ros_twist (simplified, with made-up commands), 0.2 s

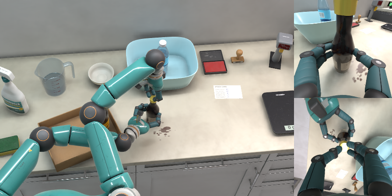R 521 -383 192, 0 -1 -100, 91 41 0, 11, tips 0 -10 145, 12 17 147, -12 18 147. L 518 -380 84, 75 -59 -30, -62 -79 -1, 47, tips 0 31 145, 12 -33 147, -12 -32 146. Camera -491 -222 1630, 57 -8 -82, -10 -99 2

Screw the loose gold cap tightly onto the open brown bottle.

right_twist: {linear: {x: 0.000, y: 0.000, z: 0.000}, angular: {x: 0.00, y: 0.00, z: 0.00}}
right_gripper: {position: 0.009}
right_thumb: {thumb_x: 0.000, thumb_y: -0.011, thumb_z: -0.004}
right_index: {index_x: 0.000, index_y: -0.005, index_z: 0.002}
right_middle: {middle_x: 0.000, middle_y: -0.007, middle_z: 0.001}
left_twist: {linear: {x: 0.000, y: 0.002, z: -0.001}, angular: {x: 0.00, y: 0.00, z: 0.00}}
left_gripper: {position: 0.032}
left_thumb: {thumb_x: 0.000, thumb_y: 0.000, thumb_z: 0.000}
left_index: {index_x: 0.000, index_y: 0.000, index_z: 0.000}
left_middle: {middle_x: 0.000, middle_y: 0.000, middle_z: 0.000}
